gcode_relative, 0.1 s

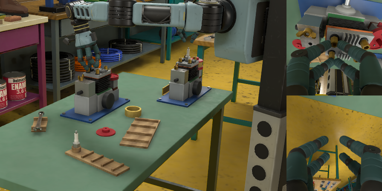R 548 -246 220, 16 -25 -95, 84 54 0, 19, tips 19 -18 131, 19 17 131, -19 17 131, -19 -17 131. L 523 356 186, -26 -13 -96, 44 -90 0, 8, tips 19 12 130, 19 -12 131, -19 -6 128, -19 7 128. Base. Camera -837 1414 648, 67 -67 -32, -69 -72 3

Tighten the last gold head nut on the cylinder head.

T1 G91 G1 X0.0 Y0.0 Z0.0 A0.0 B0.0 C0.0 S18.4
T2 G91 G1 X0.2 Y4.1 Z-0.1 A-0.1 B0.0 C-11.9 S0.0
